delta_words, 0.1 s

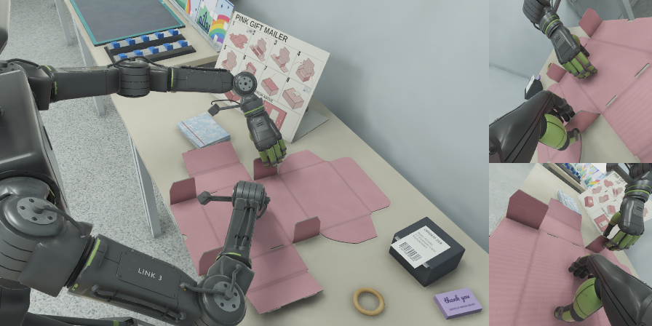R -6 916 811, 0 100 0, 4 0 100, 71, tips 16 3 125, 21 90 126, 4 87 125, -12 90 121, -28 91 108. L 58 864 992, 23 97 10, -31 -2 95, 20, tips 15 -30 124, 21 -65 125, 4 -66 125, -12 -66 121, -28 -68 110. Base. Camera 1733, 0 66 75, 100 1 0

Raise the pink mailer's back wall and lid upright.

R left 1 down 15 near 5 tipnear 1 close 17t500510500i500494500m500499500r500500500l500500500 L right 1 down 2 away 1 tipaway 0 open 2t500502500i500500500m500500500r500500500l500500500 B500500500
